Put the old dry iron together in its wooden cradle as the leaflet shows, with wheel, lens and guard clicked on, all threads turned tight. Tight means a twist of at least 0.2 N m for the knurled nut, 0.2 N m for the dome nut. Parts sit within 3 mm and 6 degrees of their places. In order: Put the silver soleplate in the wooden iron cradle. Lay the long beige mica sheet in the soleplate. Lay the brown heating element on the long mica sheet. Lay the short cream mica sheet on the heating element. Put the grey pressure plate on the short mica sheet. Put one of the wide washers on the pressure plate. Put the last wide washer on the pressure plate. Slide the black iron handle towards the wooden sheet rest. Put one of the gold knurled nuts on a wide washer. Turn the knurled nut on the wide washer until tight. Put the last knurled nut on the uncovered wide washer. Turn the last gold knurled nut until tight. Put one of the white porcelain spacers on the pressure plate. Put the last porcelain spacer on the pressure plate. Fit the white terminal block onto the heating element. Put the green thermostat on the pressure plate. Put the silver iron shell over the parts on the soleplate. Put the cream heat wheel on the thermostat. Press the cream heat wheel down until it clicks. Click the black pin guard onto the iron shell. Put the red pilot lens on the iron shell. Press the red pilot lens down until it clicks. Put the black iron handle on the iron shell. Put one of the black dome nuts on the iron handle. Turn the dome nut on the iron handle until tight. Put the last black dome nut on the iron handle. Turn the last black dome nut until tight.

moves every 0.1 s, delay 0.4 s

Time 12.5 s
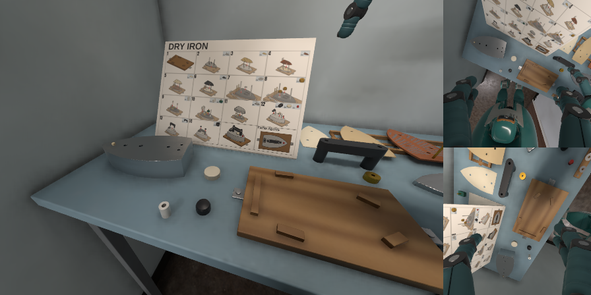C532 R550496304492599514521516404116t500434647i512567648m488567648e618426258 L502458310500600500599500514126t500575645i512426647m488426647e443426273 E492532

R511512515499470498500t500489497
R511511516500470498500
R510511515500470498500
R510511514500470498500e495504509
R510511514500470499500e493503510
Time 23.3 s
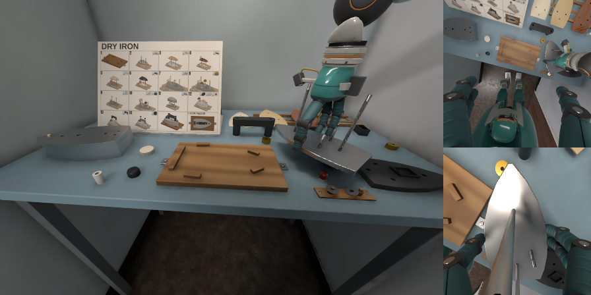C532 R552542326501600501588499547098t500439645i512552647m488556647e603448285 L502457310500600500599500514126t500575645i512426647m488426647e443426273 E492532

R479499484499528500500e486493505
R479499484500527500500e486494505
R479499484500527500500e486496506
R479498484499528500500e485497506
R479499484499528500500e485496505
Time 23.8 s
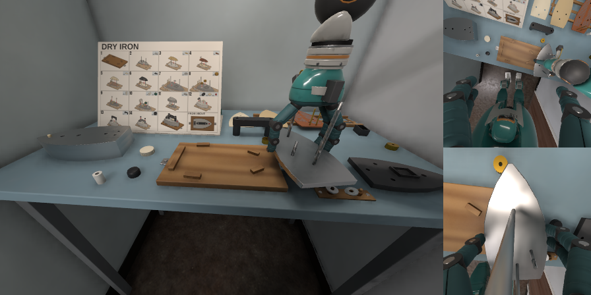C532 R541542317501600500600499497098t500439645i512552647m488556647e596445288 L502458310500600500599500514126t500575645i512426647m488426647e443426273 E492532

R478498484500527500500e483495505
R478499483500527500500e482496505
R479499483500527500500e482497505
R478498484500527501500e481496504
R478500483499527501500
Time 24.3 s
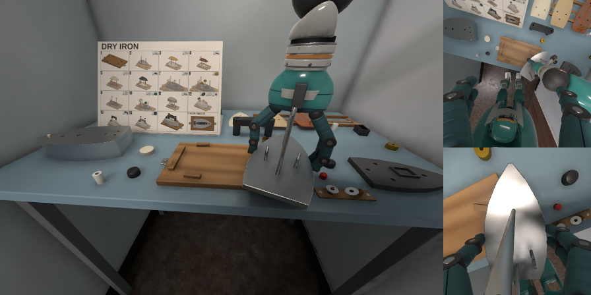C532 R529542308501600500585499448098t500439645i512552647m488556647e588443291 L502457310500600500599500514126t500575645i512426647m488426647e443426273 E492532

R477498483499527500500
R476498482500526500500
R476499482500526500500
R475499481500526500500
R475498481500525500500
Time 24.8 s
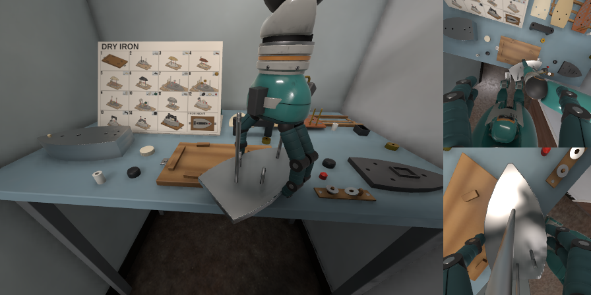C532 R516542299501600499549499413098t500439645i512552647m488556647e577441294 L502458311500600500599500514126t500575645i512426647m488426647e443426273 E492532

R477498483500521501500
R481499486499517501500e478497499
R487499490499512500500e483497499
R492499494500507500500
R497499497
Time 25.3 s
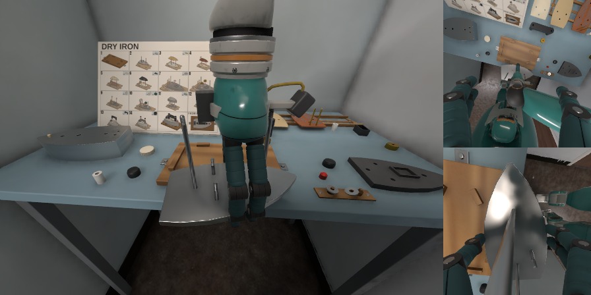C532 R503542289501600500505500400098t500439645i512552647m488556647e563440295 L502458311500600500599500514126t500575645i512426647m488426647e443426273 E492532

R499498499500501501500
hold
hold
B501500500
B509498500
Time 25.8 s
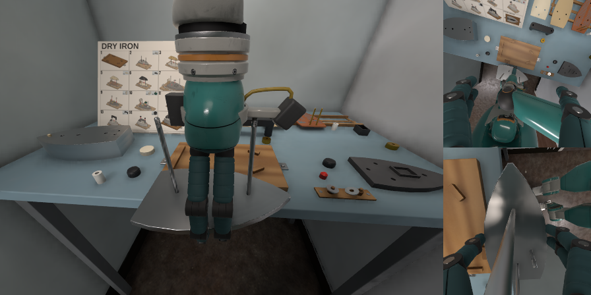C532 R499542286500600499492499400098t500439645i512552647m488556647e558439295 L502457310500600500599500514126t500575645i512426647m488426647e443426273 E492532

B523495501
R500500503500500500500 B538491501
B548489501
B552488501
B549489501
R500497498 B540491501
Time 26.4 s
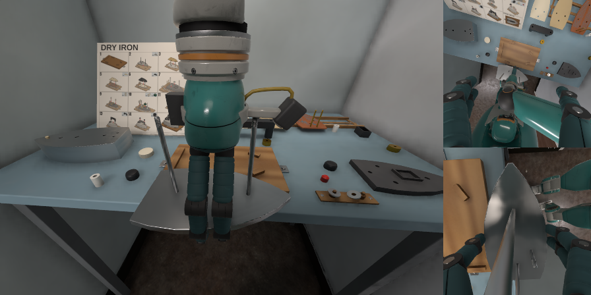C532 R499542286500600500492500400098t500439645i512552647m488556647e558439299 L502457310500600501599500514126t500575645i512426647m488426647e443426277 E492532

B526494501
B510497501
hold
hold
hold
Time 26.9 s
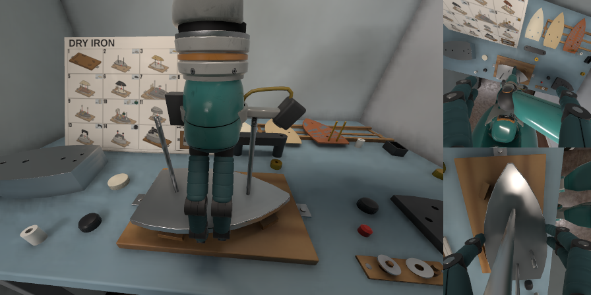C532 R499542286500600499492499400098t500439645i512552647m488556647e558439295 L502458311500600500599500514126t500575645i512426647m488426647e443426273 E492532

hold
hold
hold
hold
hold
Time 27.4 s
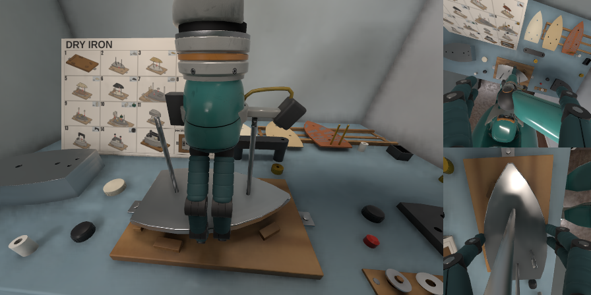C532 R499542286500600499492499400098t500439645i512552647m488556647e558439295 L502457310500600500599500514126t500575645i512426647m488426647e443426274 E492532

hold
R500503500
R499507498500499499500
R499508498
R499507500
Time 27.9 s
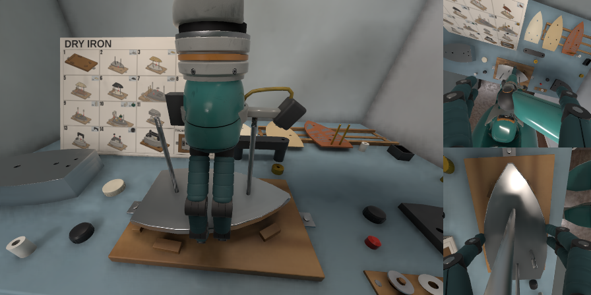C532 R499542286500600499492499400098t500439645i512552647m488556647e558439295 L502457310500600500599500514126t500575645i512426647m488426647e443426273 E492532

R500504501
R500501500
hold
hold
hold
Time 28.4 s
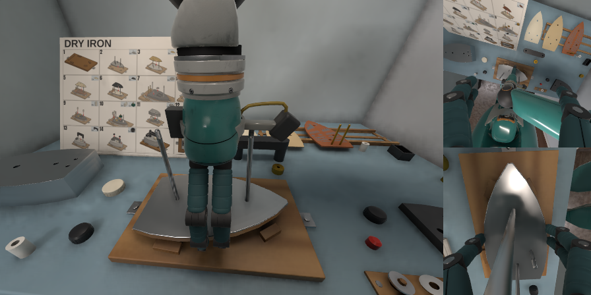C532 R499546286502600499493499400098t500439645i512552647m488556647e556442296 L502457311500600500599500514126t500575645i512426647m488426647e443426273 E492532

hold
R501500501500501502500
R503501502501501503500
R504501502501501503500
R503501502501501503500
R501502502
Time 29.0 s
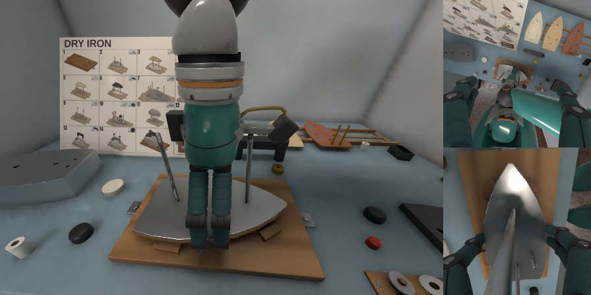C532 R499546286501600499493499400098t500439645i512552647m488556647e556442296 L502457311500600500599500514126t500575645i512426647m488426647e443426273 E492532

R501502500
R500502500
R500503500
R500503500
R500502500
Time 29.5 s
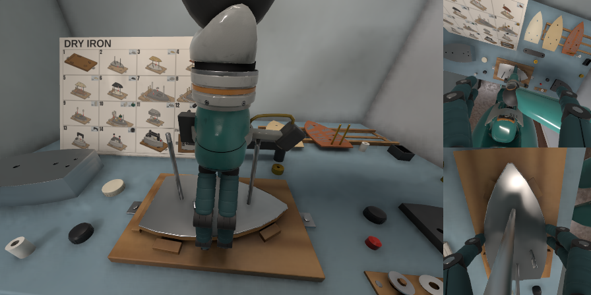C532 R500548287497600501491500400098t500439645i512552647m488556647e559443296 L502457311500600500599500514126t500575645i512426647m488426647e443426273 E492532

hold
hold
R500501500t500533500i500475499m500473500
Rt500511502i500491501m500491501
Rt500499500i500501500m500501500
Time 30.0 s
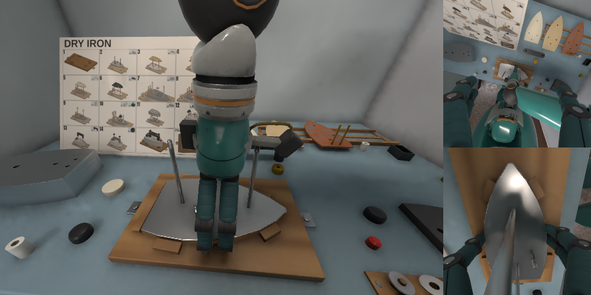C532 R500550287497600500491500400098t500439645i512552646m488556647e558444296 L502457311500600500599500514126t500575645i512426647m488426647e443426273 E492532

Rt500498500i500502500m500502500
Rt500498500i500504500m500504500
Rt500497500i500504500m500504500
Rt500492499i500515500m500512500
Rt500493500i500518500m500509500
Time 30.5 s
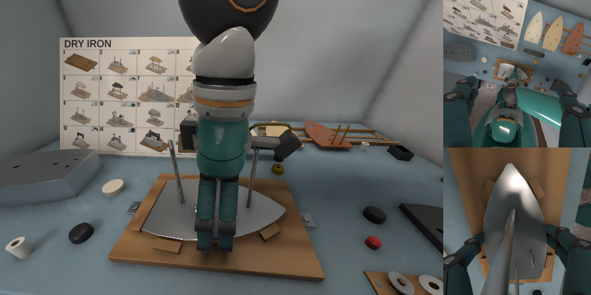C532 R500550287497600500491500400102t500436645i512553646m488557647e558445296 L502458311500600500599500514126t500575645i512426647m488426647e443426273 E492532

R500500500t500497500i500518498
Ri500506500
Ri500498501
Rt500501501i500495501
hold
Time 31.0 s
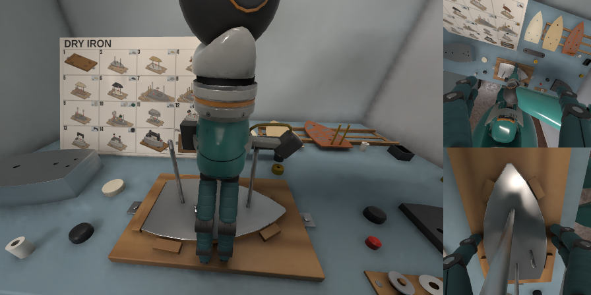C532 R500550287497600500491500400124t500428645i512569647m488569647e558445297 L502458311500600500599500514126t500575645i512426647m488426647e443426273 E492532

hold
R500499500t500501500
R500492500t500504501i500498501m500497501
R500484500t500509502i500493502m500493502
R500482500t500499500i500500499m500500499
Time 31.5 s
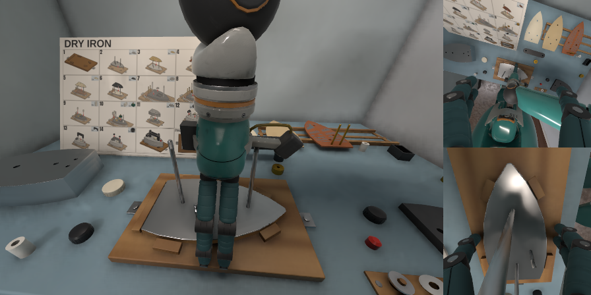C532 R500550287497600501491500400122t500430646i512569647m488569647e558444296 L502457311500600500599500514126t500575645i512426647m488426647e443426273 E492532

R500484500t500497499i500502499m500502499
R500490500 L500500500
hold
R500500500
hold
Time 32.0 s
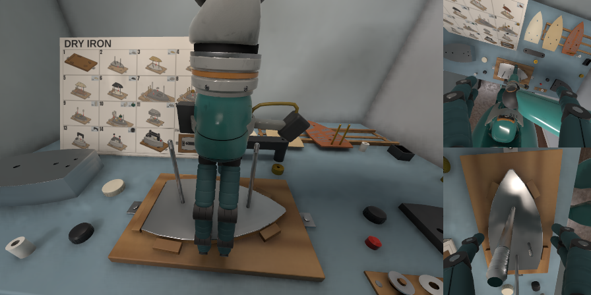C532 R500543287497600501491500400117t500432647i512567647m488567647e561440295 L502457311500600500599500514126t500575645i512426647m488426647e443426273 E492532

R500500501t500505500i500496500m500496500
R501498505500502500500t500513500i500488500m500488500 L496500503502500500500
R503495511500505500500i500488500 L490500506504500499500e487494496
R505491521500510500500t500508500i500489500m500489500 L481500512508500498500e475492493
R507488529500514499500t500504500i500488500m500489500 L473500516512500498500e466495492
R510487534500518499500t500504500i500495500m500490500 L467501520515500497500
R513488536500520500500t500505500i500495500m500496500 L465501521517500497500
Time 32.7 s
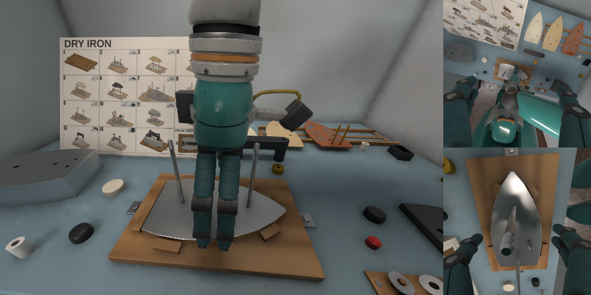C532 R500542289497600501489500401105t500439646i512561647m488561647e562439295 L501457312500600502599500514126t500575645i512426647m488426647e440425273 E492532

R516491536500521500500t500507500i500497500m500497500 L465501521518500497500
R519493534500522499500i500491500m500493500e512497498 L466501521518500497500
R522496532500522499500t500499500i500498500m500499500e510498498 L470501519515500497500
R523498531500522499500t500500499i500499500m500499500 L475502516512500498500e473513493
R525499530500523499500t500501500i500502500m500502500 L483500511508500499500
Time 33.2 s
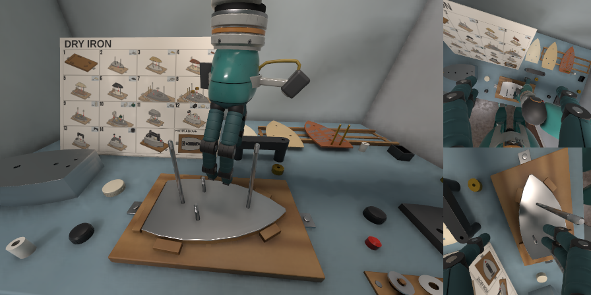C532 R506535306497600501459500409085t500447646i512550647m488548647e571438294 L485458322505596528599491512126t500575645i512426647m488426647e418425268 E492532

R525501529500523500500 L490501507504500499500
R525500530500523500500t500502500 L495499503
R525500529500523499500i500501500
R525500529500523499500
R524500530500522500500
